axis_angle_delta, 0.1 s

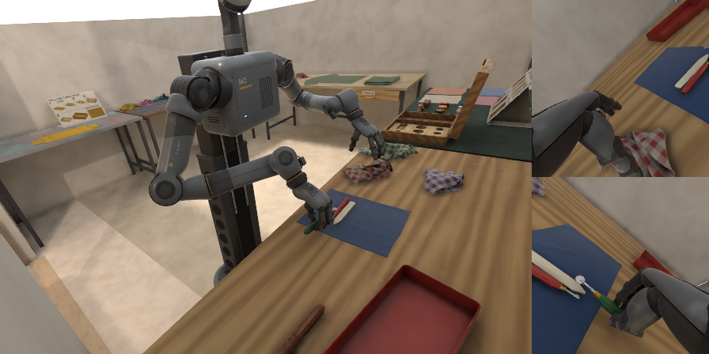R 434 -138 861, 1 1 -100, 100 -4 0, 12, tips 17 28 124, 24 57 125, 6 56 124, -13 54 121. L 418 271 924, 0 -1 -100, -97 24 0, 96, tips 17 13 122, 29 -106 123, 6 -107 125, -18 -107 121. Base. Camera 749 -716 1379, -58 66 -47, 78 61 -11

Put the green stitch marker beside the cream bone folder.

right position: 1.6 3.5 -0.1; rotation: 0.71 -0.70 0.07 0.2; gripper: 0.0; thumb: 0.2 2.0 -0.6; index: -0.1 -1.0 -0.4; middle: 0.0 -0.3 -0.2; ring: 0.0 -0.3 -0.1
left position: 0.0 0.0 0.0
base: 0.0 0.0 0.0
